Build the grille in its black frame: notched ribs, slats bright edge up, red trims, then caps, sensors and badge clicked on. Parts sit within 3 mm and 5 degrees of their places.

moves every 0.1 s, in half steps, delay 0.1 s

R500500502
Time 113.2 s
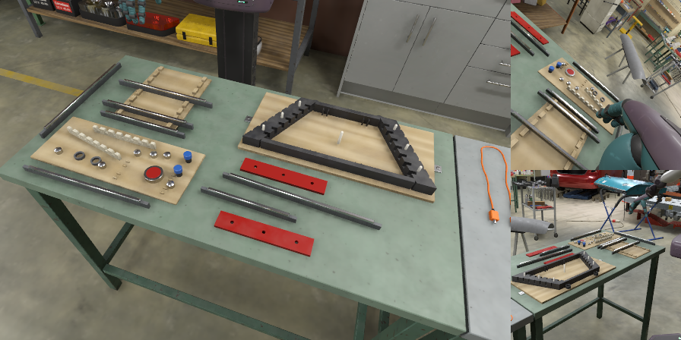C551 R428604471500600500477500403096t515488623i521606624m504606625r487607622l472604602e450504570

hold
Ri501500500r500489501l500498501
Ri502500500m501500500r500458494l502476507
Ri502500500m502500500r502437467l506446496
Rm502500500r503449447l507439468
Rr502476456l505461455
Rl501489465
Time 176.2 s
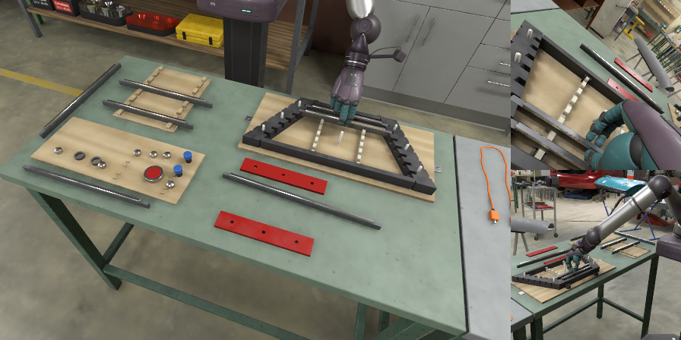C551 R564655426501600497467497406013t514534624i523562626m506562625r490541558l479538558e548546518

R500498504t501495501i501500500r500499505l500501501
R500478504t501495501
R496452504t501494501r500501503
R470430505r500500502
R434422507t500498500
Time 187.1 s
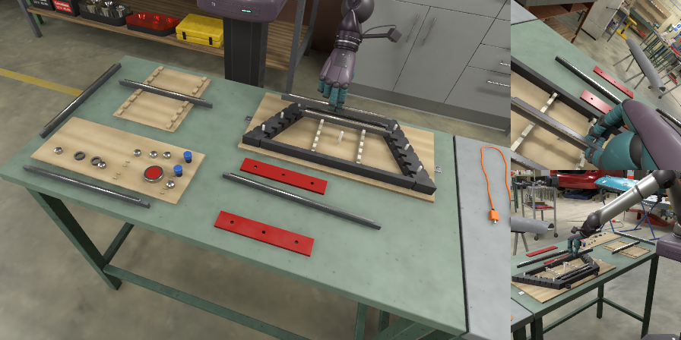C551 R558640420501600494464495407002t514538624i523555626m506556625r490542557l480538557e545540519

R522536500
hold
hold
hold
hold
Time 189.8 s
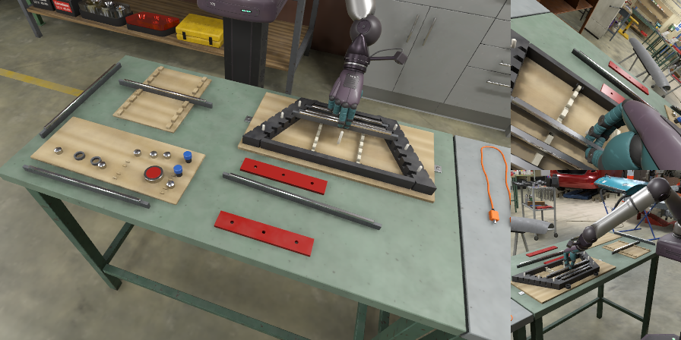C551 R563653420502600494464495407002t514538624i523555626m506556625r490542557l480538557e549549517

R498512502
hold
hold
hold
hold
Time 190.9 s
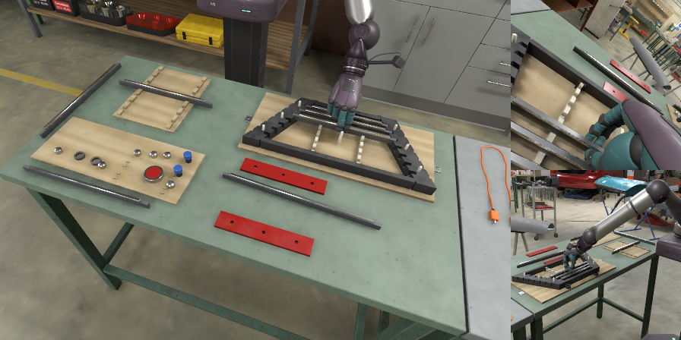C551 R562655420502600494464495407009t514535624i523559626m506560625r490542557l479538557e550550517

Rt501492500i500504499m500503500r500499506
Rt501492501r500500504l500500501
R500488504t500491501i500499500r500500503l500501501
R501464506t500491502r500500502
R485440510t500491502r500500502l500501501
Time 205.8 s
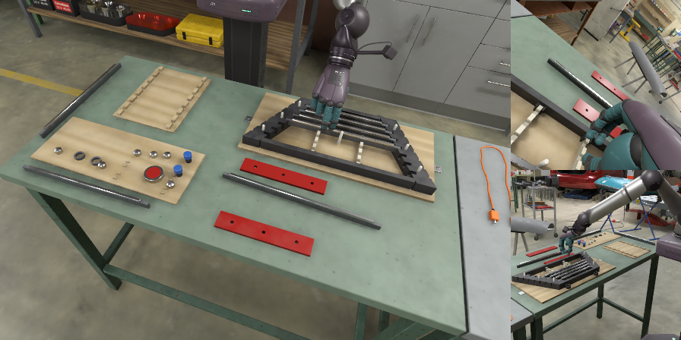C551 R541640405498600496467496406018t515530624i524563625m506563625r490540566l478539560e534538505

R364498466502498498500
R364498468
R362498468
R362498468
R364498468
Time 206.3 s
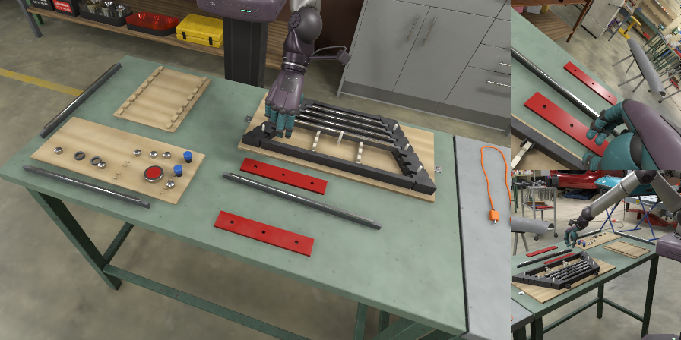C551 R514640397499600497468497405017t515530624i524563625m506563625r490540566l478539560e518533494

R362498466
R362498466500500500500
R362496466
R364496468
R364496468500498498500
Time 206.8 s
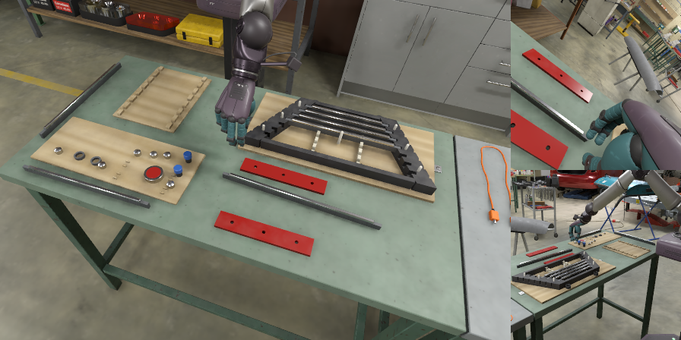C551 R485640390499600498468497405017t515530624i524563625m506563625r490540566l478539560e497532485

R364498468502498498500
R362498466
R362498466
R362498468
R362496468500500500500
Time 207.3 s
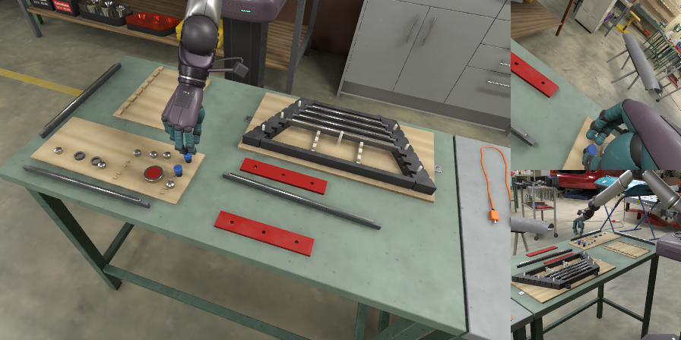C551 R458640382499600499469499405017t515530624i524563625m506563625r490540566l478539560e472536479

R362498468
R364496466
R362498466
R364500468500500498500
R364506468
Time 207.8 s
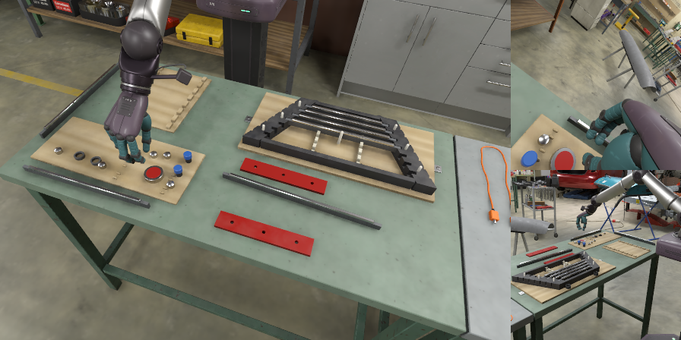C551 R430640374499600500469499405017t515530624i524563625m506563625r490540566l478539560e451547477

R370518470
R380534472500498500500
R410546481
R441550490
R470538497
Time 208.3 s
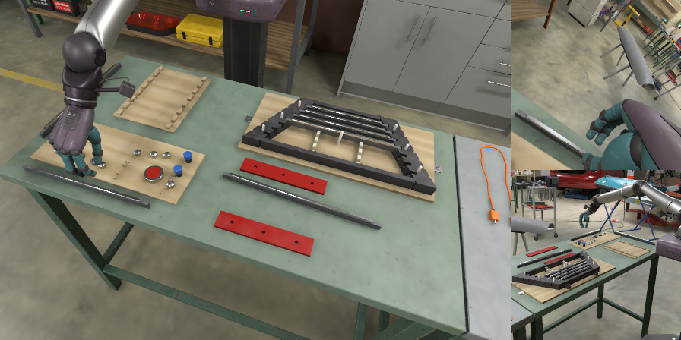C551 R406646368500600501470501405017t515530624i524563625m506563625r490540566l478539560e439568474

hold
hold
R500502502
hold
hold
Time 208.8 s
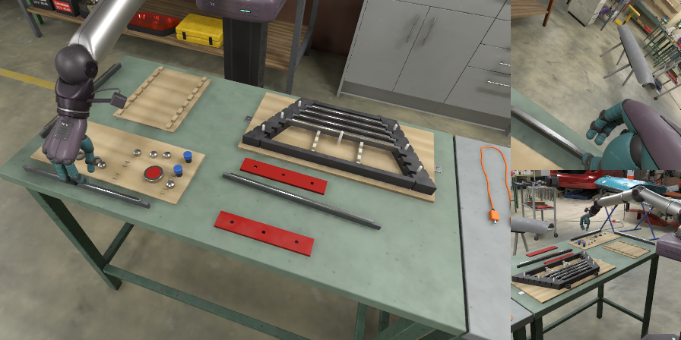C551 R403650367500600500470500405017t515530624i524563625m506563625r490540566l478539560e438571474

hold
hold
R502498504
R504498504
hold
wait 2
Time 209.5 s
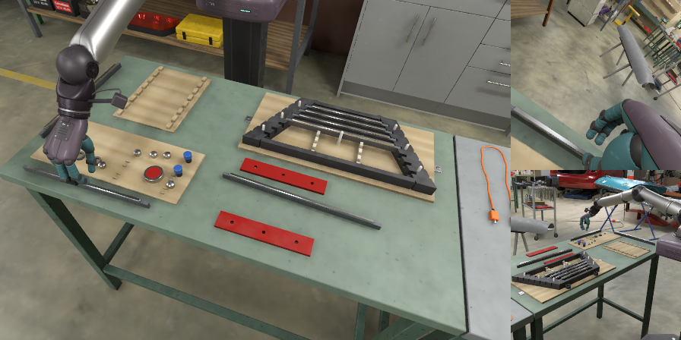C551 R404650367500600500470500405017t515530624i524563625m506563625r490540566l478539560e438570474

R500514502
R500528502
R500544502
R500548502
R500546502
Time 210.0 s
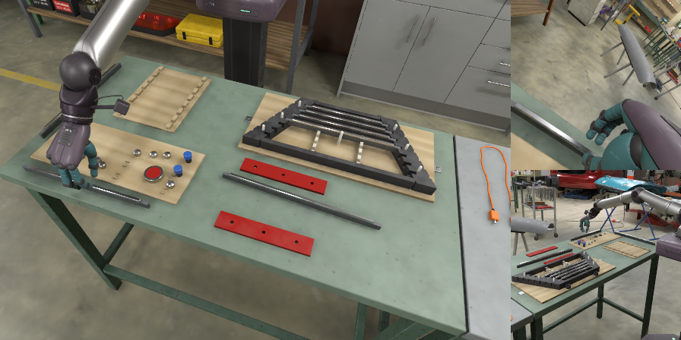C551 R404656367500600500470500405017t515530624i524563625m506563625r490540566l478539560e438575473

R500536502
hold
hold
R500502504
hold
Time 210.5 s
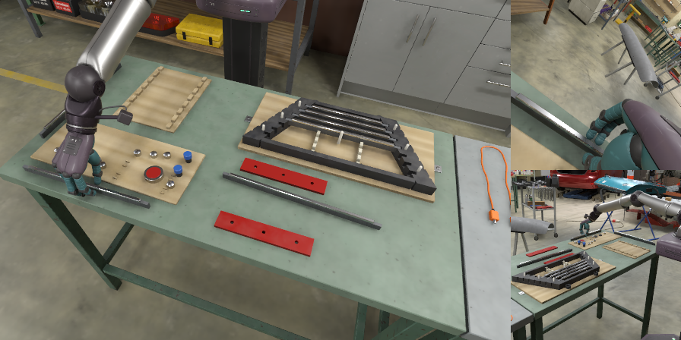C551 R404661367500600500470500405017t515530624i524563625m506563625r490540566l478539560e438578472

hold
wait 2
R498498502t500504500i500495500m500495500
hold
Rt500504500i500494500m500495500
R500498502t500504500i500494500m500495500
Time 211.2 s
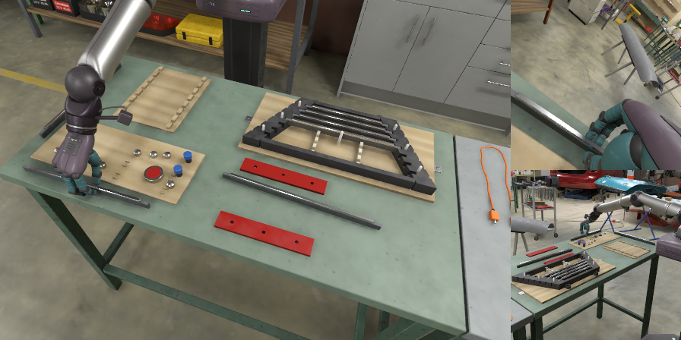C551 R403661367500600500470500405010t515534624i524558626m506559625r490540566l478539560e438579472

Rt500504500i500494500m500495500
Rt500502500i499498500m500495500
Rt500505498i499496498m500498498
R500496502t501517494i498492496m500494496r500501498l501501498
R500488502t503526489i497487495m499490494r500500497
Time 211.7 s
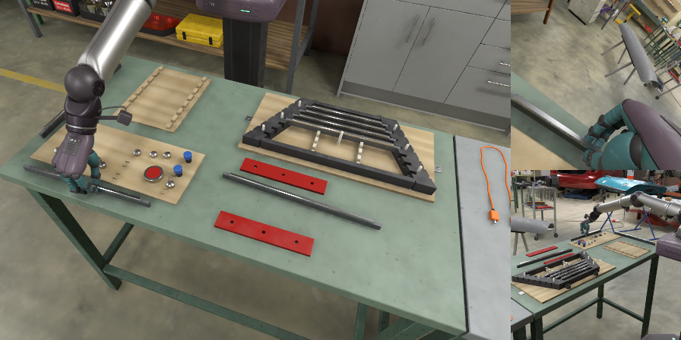C551 R404661367500600500470500405005t515535624i524554626m506555625r490540566l478539560e438579472

R500476502t503528487i496486494m499488493l501501497
R500458504t503527488m499487493r500500497
R500448504500502500500r500500497l500500498
R500444504i498485493r500500497l500500498
R500450504r500500497l500500498
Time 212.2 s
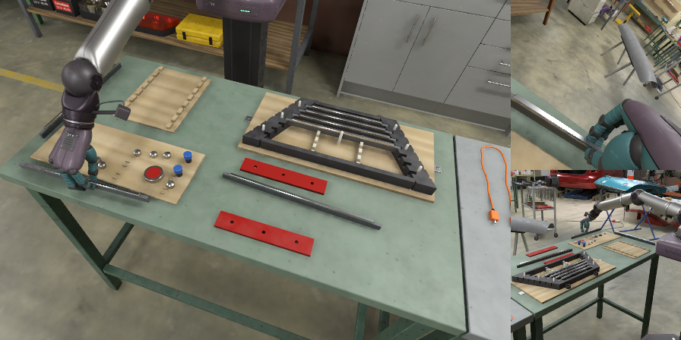C551 R403655367500600500469500405002t515537624i523554625m509555625r490540561l479540556e438573473

R500466502
R500482502t504527488i495488495m496486493r500501497l500501498
hold
hold
Rt506526488i497486494m500487493r499501499l500501498
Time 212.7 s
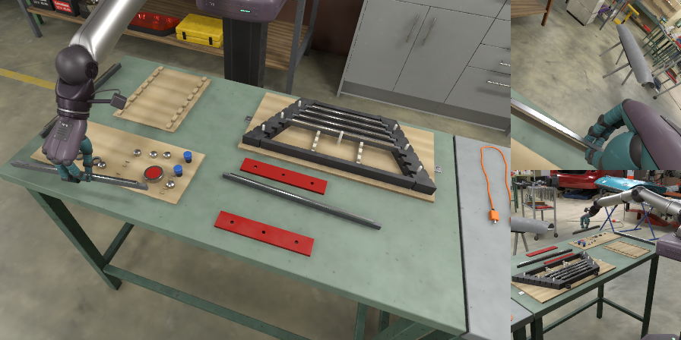C551 R403650367500600500469500405002t514537624i523554626m505554625r490541557l478541553e438571474

hold
Rt505526488i498485493l501499503
hold
hold
Ri497485494l502499502
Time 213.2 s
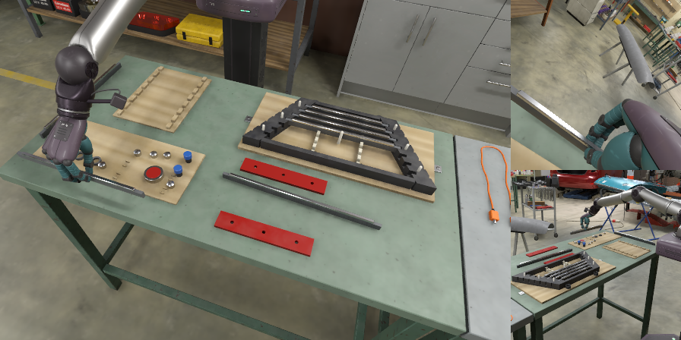C551 R403650367500600500469500405002t516537624i523554625m508554625r490542557l479540554e438571474

Rl502498502
hold
hold
hold
hold
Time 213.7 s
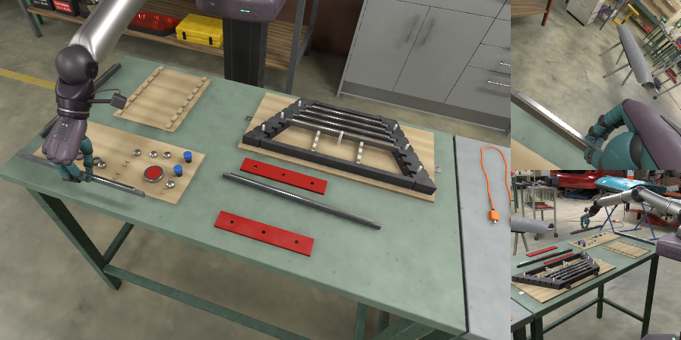C551 R403650367500600500469500405002t516537624i524554626m508554625r490542557l480538556e438571474

hold
R502474504496500502500
R509450507494500505500
R535428512490500505500
R571424521490500505500
R603440527
R624460533496500502500
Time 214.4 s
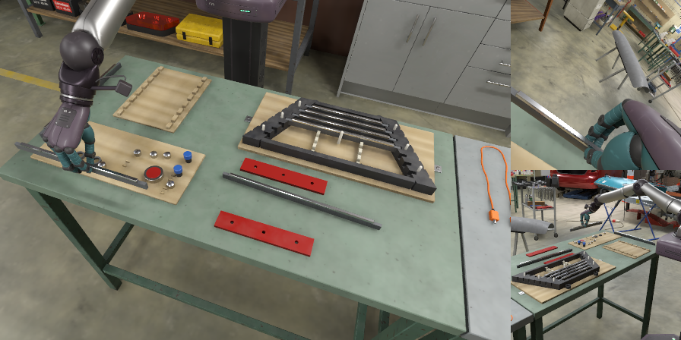C551 R410640368497600495469495405002t516537624i524554626m508554625r490542557l480538556e444553477

R637480536
R641490537
R641494537
R641496537
R641496535
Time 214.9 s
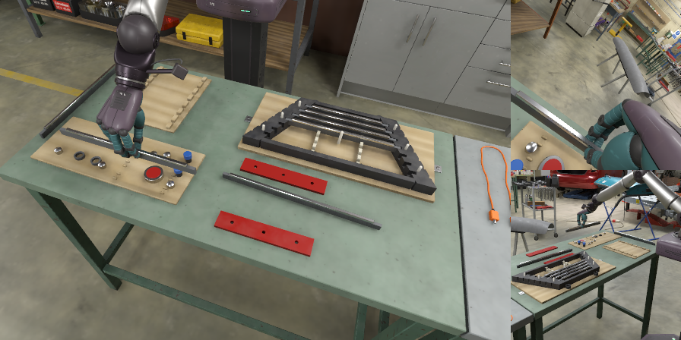C551 R438636375497600494469493405002t516537624i524554626m508554625r490542557l480538556e464538479

R641498535
R641498535
R641498535
R641496535
R641498535
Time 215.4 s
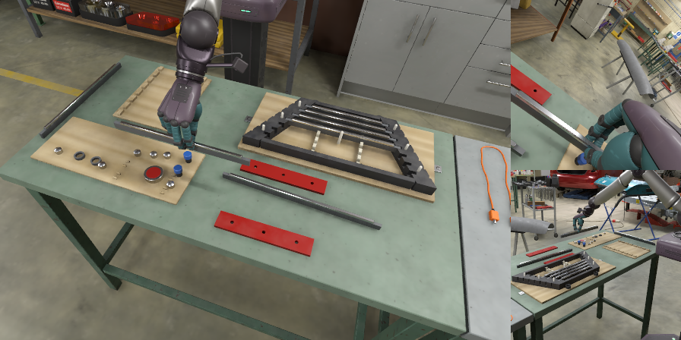C551 R468636382497600494469493405002t516537624i524554626m508554625r490542557l480538556e489532483

R641496535
R641496535
R641498535e601506540
R641498535500498502500
R641498535
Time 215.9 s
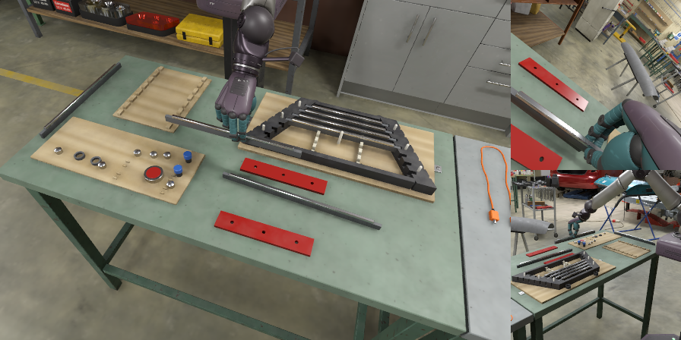C551 R497636389497600494469493405002t516537624i524554626m508554625r490542557l480538556e512532491

R641496535
R641498535500500500500
R641498537
R641498535
R641498535
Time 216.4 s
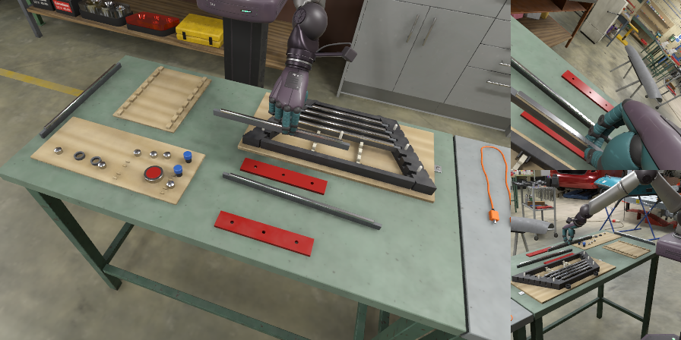C551 R526636396496600494470493405002t516537624i524554626m508554625r490542557l480538556e529536501

R641502535
R641506535
R632518534
R620532532
R587544525
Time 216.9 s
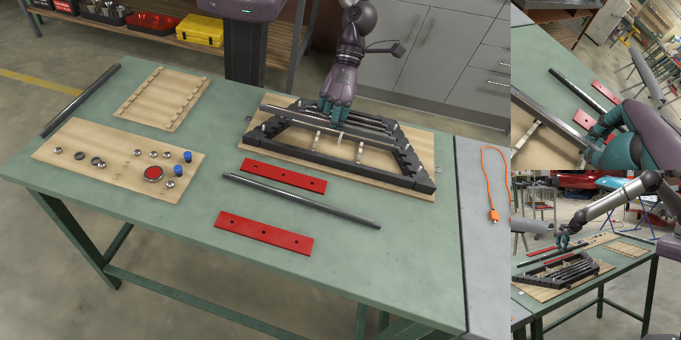C551 R555638403496600494470493405002t516537624i524554626m508554625r490542557l480538556e541544508

R554548516
R523536510
hold
hold
R500500502
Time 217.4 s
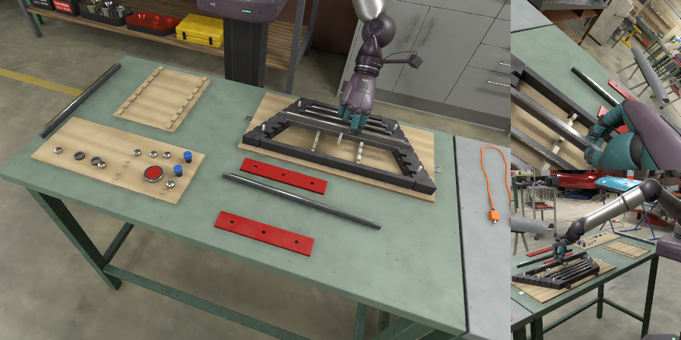C551 R564646406496600494470493405002t516537624i524554626m508554625r490542557l480538556e545550508

hold
hold
R498500502
R498504502
R498508502
R500510500
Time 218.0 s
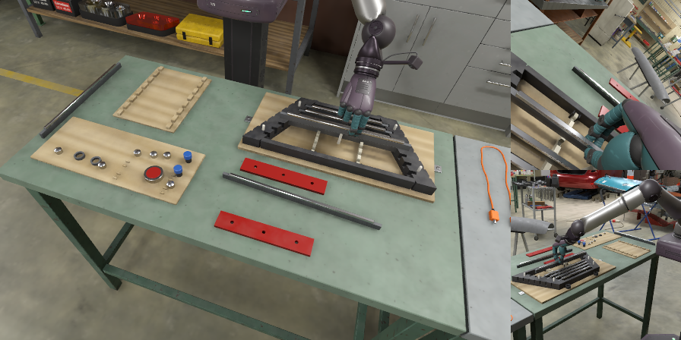C551 R564646406496600494470493405002t516537624i524554626m508554625r490542557l480538556e546551508

R500512500
R500512500
R498514502
R498512502
R498512502
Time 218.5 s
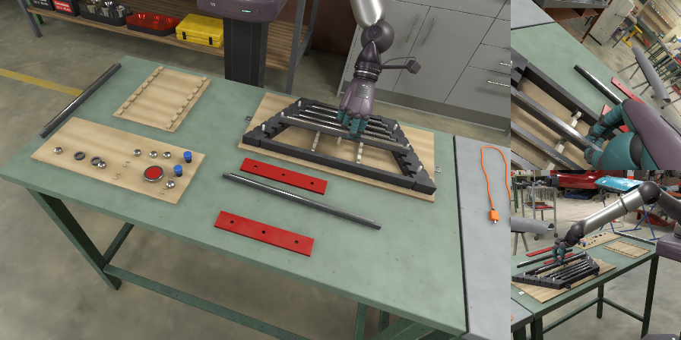C551 R564649405496600494470493405002t516537624i524554626m508554625r490542557l480538556e546553507

R498512502
R498512502
R498512502
R498512502
R498514502
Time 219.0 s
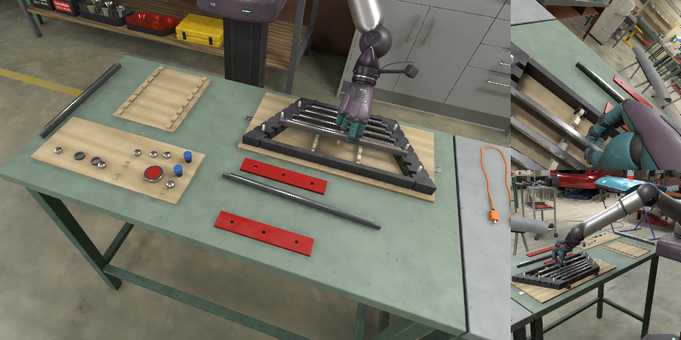C551 R564652405496600494470493405002t516537624i524554626m508554625r490542557l480538556e547555506

R498514502
R498512502
hold
hold
hold
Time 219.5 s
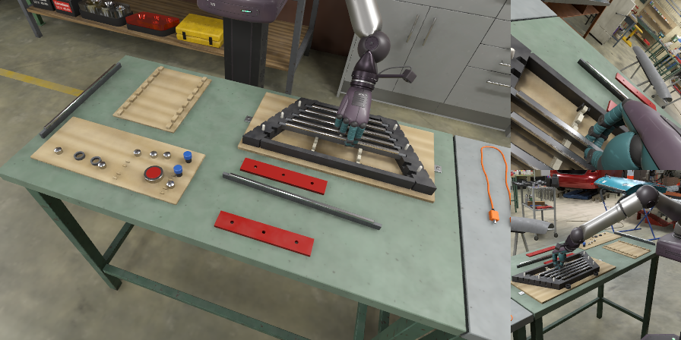C551 R564655405496600494470493405002t516537624i524554626m508554625r490542557l480538556e547557506

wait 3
R498498504
hold
hold
R498498502
hold
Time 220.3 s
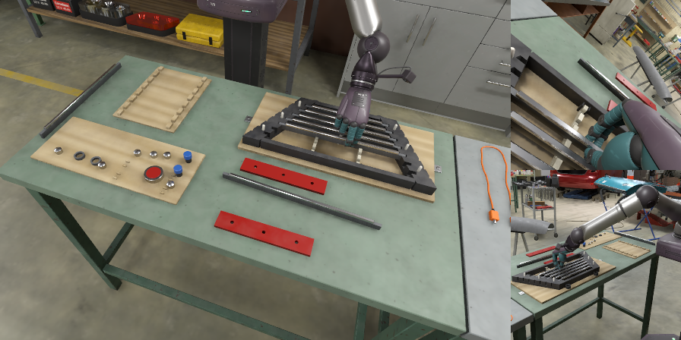C551 R564655405496600494470493405002t516537624i524554626m508554625r490542557l480538556e547557506

hold
Rt502514495i498492497m499494497l500499501
Rt500499500i500499500m500499500l500500501
Rt500498500i500502500m500502500l500501500
Rt500496500i500504500m500504500l500501499
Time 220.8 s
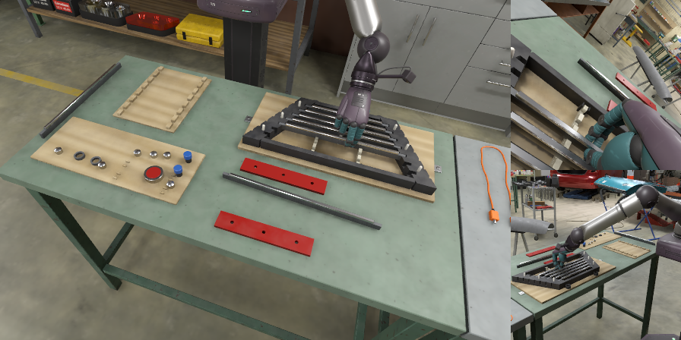C551 R564655405496600494470493405005t516535624i524555626m508555626r490542557l479538557e547557506

Rt500494500i501510500m500508500r500500502l501500500
Rt499493500i500508499m499507500r500500504l500500502
Rt499492501i500504499m499504500r500499504
Rt499491502m499501500r501497504l500501502
R499486506t499491502r500498504
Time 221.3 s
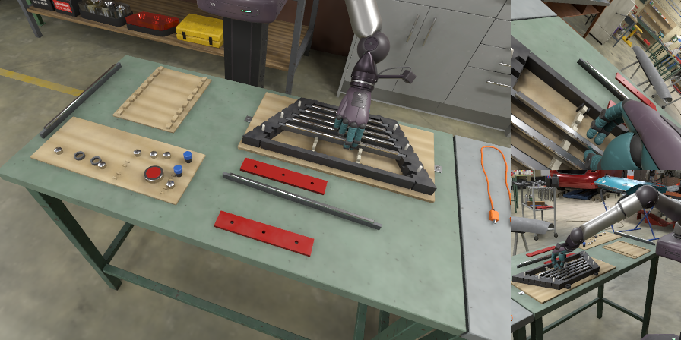C551 R564655405496600494470493405015t516533623i524563625m507563625r490540561l479538558e547557506

R499460506t498490501i500499500r500499503
R483436510500504500500t498491501r500500502l500500501
R452420517500510498500t499493501r500500502
R414426523500520498500t500502500
R386446528500526498500t501506500r500501501
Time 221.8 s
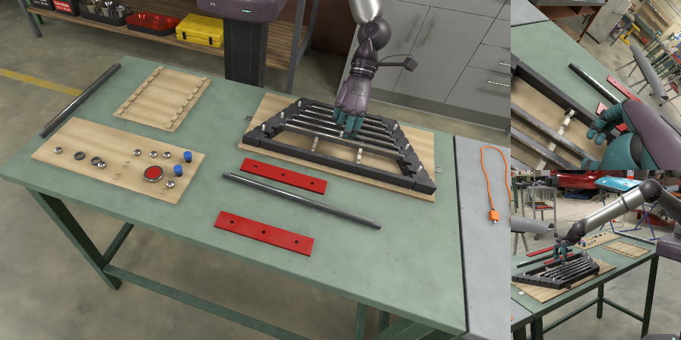C551 R558644407497600494465494406024t514524625i524563625m507563625r490539565l478539560e544547509

R369468532500530498500r500501501
R361484535500532498500t500504500
R357492535500534498500t500502500
R357496537500534498500
R357498537502534498500
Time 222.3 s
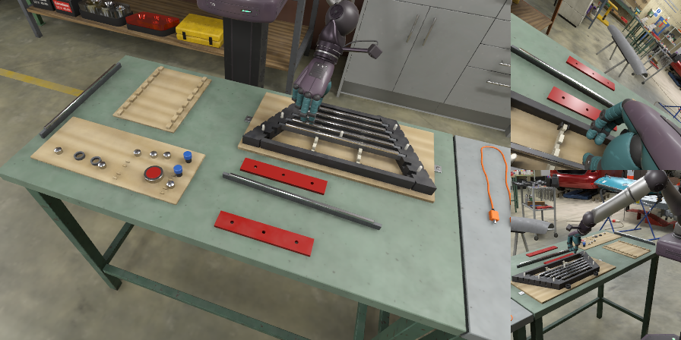C551 R530640413497600495445494417017t515531625i524563625m507563625r490540566l478539560e540538513

R357498537502534498500
R357500537502534498500
R357498535500532498500
R357500535500532500500
R357498535500534500500
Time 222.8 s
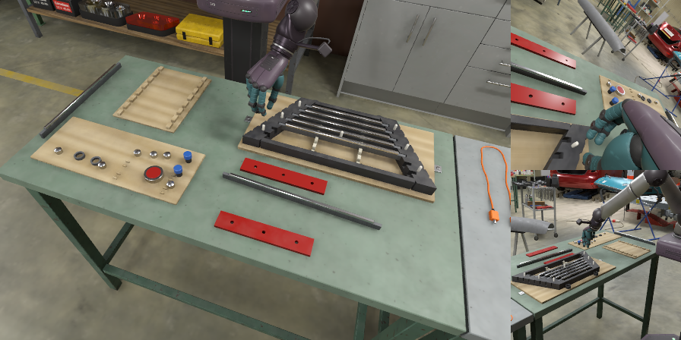C551 R501640420498600496427496432017t515531625i524563625m507563625r490540566l478539560e534534510

R357498537500534498500
R357498537500534498500
R357498537500532498500
R359498537502532498500
R357498537502534498500
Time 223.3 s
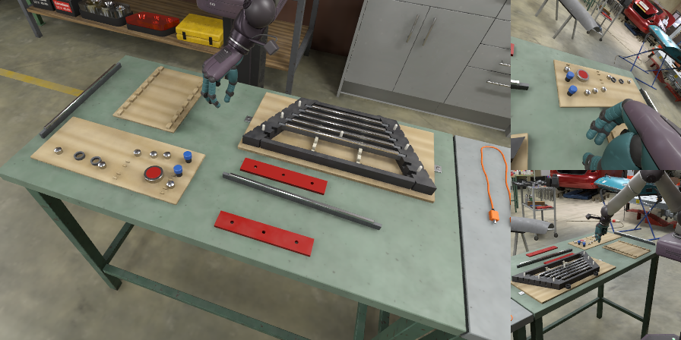C551 R471640426499600497413497451017t515531625i524563625m507563625r490540566l478539560e526531503

R357500537502534500500
R357500537500534500500e437496452
R357500537500534500500e433498453
R357498535500534498500e426500451
R357498535500532498500e425504454
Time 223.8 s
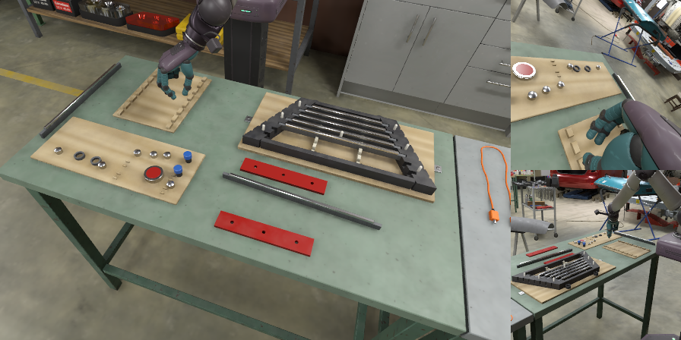C551 R442640433499600498404498473017t515531625i524563625m507563625r490540566l478539560e513531493

R357498537500532498500e423508454
R357500537502532500500e419512454
R357498537502534500500
R357500537502534500500
R357498537500534500500
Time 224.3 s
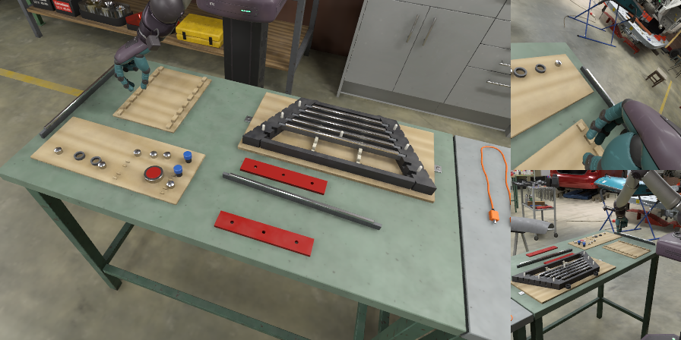C551 R413640440500600499400500497017t515531625i524563625m507563625r490540566l478539560e496533484

R357498537500534500500
R357500537500534500500
R359504537500532500500
R363514537502532500500
R371528534500530500500
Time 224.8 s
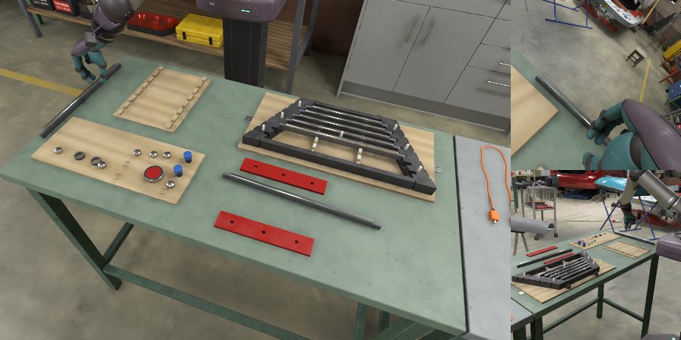C551 R383641446500600500402500520017t515531625i524563625m507563625r490540566l478539560e476539477

R394542527500524500500
R428552520500516500500
R459546512500510500500
hold
R494512505
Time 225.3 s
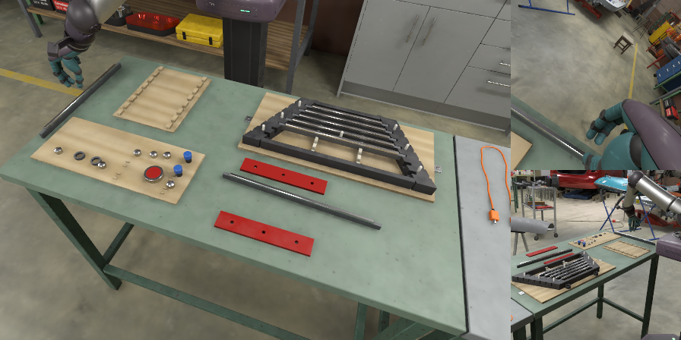C551 R368650450500600500405500532017t515531625i524563625m507563625r490540566l478539560e464549473

hold
hold
R500500502
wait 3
R500500500
hold
hold
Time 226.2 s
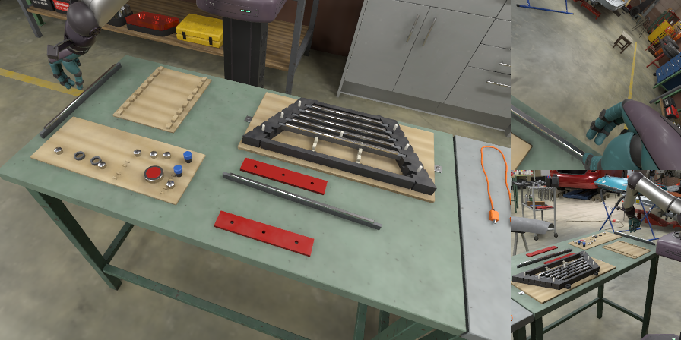C551 R368651450500600500405500532017t515531625i524563625m507563625r490540566l478539560e463550472

hold
R502512504
R502528504
R502544504
R502548504
R500544504
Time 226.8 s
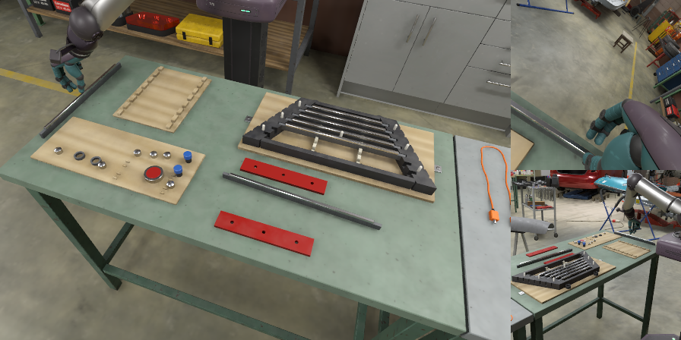C551 R369656450500600500405500532017t515531625i524563625m507563625r490540566l478539560e463553471

R500534502
R500520502
hold
hold
hold
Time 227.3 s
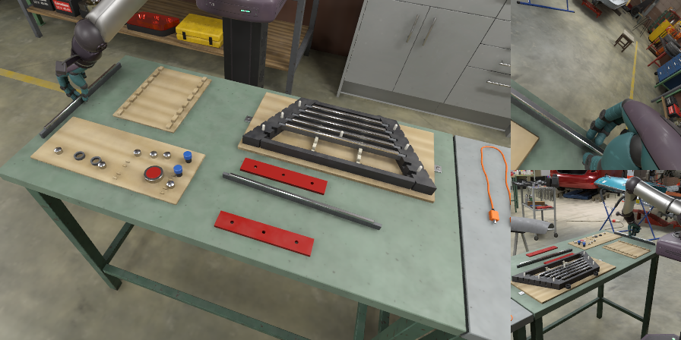C551 R369661450500600500405500532017t515531625i524563625m507563625r490540566l478539560e462556470

R500500504t500506500i500496500m500495500
hold
Rt500506500i500496500m500495500
Rt500505500i500495500m500494500
Rt500505500
Rt500500499m499500499
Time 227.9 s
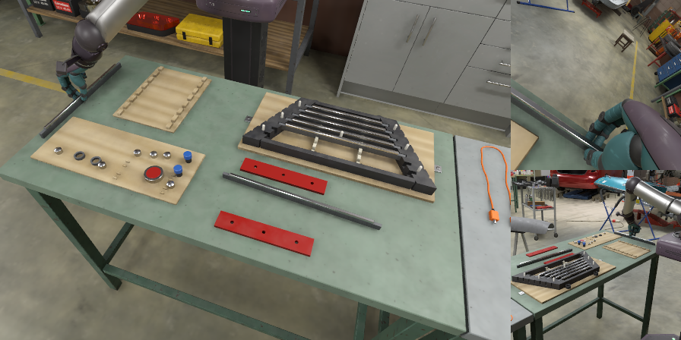C551 R369661450500600500405500532005t515537625i524557626m507557626r490540566l478539560e462556470

Rt501512496i499496499m499495497r500500499l501500499
Rt502523490i498492496m499490494r500500497l501500497
R500490502t504530486i497488494m499486493
R500478502i497487494r500500497l501500497
R500460502t503527488r500500497l501500497
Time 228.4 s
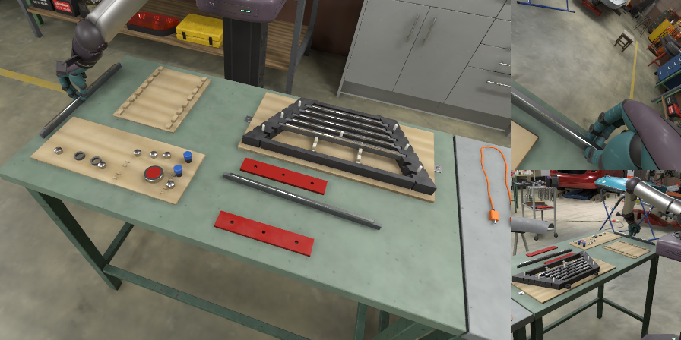C551 R369661450500600500405500532002t515539624i524557625m507557625r490540563l479539557e462556470

R500448502m499486493
R500446502r500500497l500500498
R500452502r500500497l500500498
R500468502
R500482502r500501498l500501498
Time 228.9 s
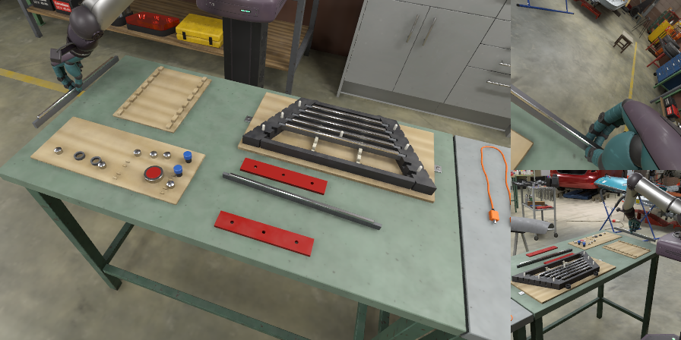C551 R369651450500600500405500532002t515539624i524556625m507557625r490540559l479539554e464550472

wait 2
Rr499501499l500501499
hold
Rl501499504
Rl501499504
hold
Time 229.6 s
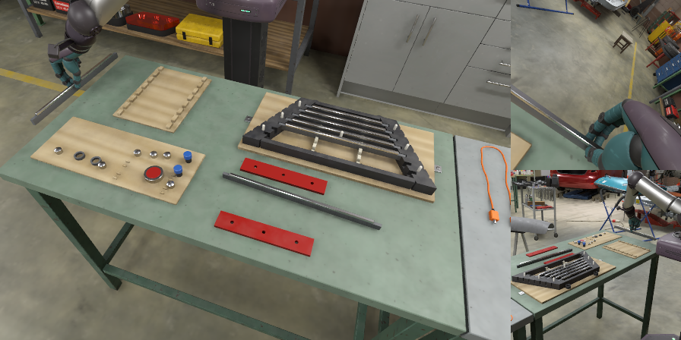C551 R369650450500600500405500532002t515539624i524556625m507557625r490541557l479540553e464549472

Rl502499503
hold
Rl502498502
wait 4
R500474502502500504500
R506450501505498506500
R532430495507488507500
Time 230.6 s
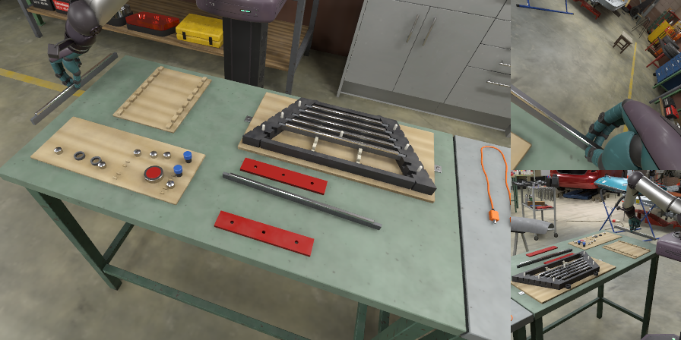C551 R369648450499600501405499532002t515539624i524556625m507557625r490541557l480537557e466548473

R561424487507476507500
R589440483507464505500
R607460481504456504500
R615480480502452500500
R618490479500452500500
